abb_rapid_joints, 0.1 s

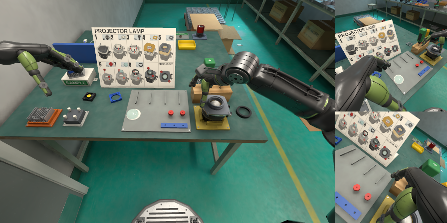R joints 67 46 -64 110 56 -70 54, 519 -124 145, -2 21 -98, 98 19 2, 96, tips 15 -12 123, 23 105 124, 6 106 125, -10 40 66, -22 39 59. L joints 54 71 -26 100 111 -79 17, 440 293 287, -21 -54 -82, -93 36 1, 96, tips 15 12 123, 21 -106 124, 4 -106 125, -13 -107 122, -28 -104 102. Torso joints 398. Base. Head -1 51. Camera 99 0 553, 63 -1 -78, -2 -100 0
T_ROB_R: MoveAbsJ [67.1,46.0,-63.9,110.5,55.9,-70.4,53.7], vmax, fine, tool0;
T_ROB_R: g_MoveTo 96.0;
T_ROB_R: Set_thumb [14.7,-11.9,122.7];
T_ROB_R: Set_index [23.2,105.3,124.4];
T_ROB_R: Set_middle [6.0,105.7,124.9];
T_ROB_R: Set_ring [-10.2,40.0,65.7];
T_ROB_R: Set_little [-21.8,39.2,59.2];
T_ROB_L: MoveAbsJ [53.6,70.9,-26.2,99.8,111.0,-79.3,16.7], vmax, fine, tool0;
T_ROB_L: g_MoveTo 96.0;
T_ROB_L: Set_thumb [15.0,12.0,123.1];
T_ROB_L: Set_index [21.1,-105.7,124.2];
T_ROB_L: Set_middle [4.0,-106.2,125.3];
T_ROB_L: Set_ring [-12.6,-106.9,121.5];
T_ROB_L: Set_little [-28.1,-104.4,102.2];
Set_torso [398.1];
Set_base [0.0,0.0,0.0];
Set_head [-0.9,50.8];

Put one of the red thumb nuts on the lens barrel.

T_ROB_R: MoveAbsJ [69.9,42.0,-67.9,109.5,53.5,-72.8,53.2], vmax, fine, tool0;
T_ROB_R: g_MoveTo 73.9;
T_ROB_R: Set_thumb [14.7,6.0,124.6];
T_ROB_R: Set_index [23.7,92.9,125.1];
T_ROB_R: Set_middle [6.0,92.2,124.9];
T_ROB_R: Set_ring [-10.3,39.9,65.7];
T_ROB_R: Set_little [-21.1,38.9,59.0];
T_ROB_L: MoveAbsJ [53.7,70.8,-26.3,99.8,110.9,-79.4,16.8], vmax, fine, tool0;
Set_base [0.1,0.1,0.0];
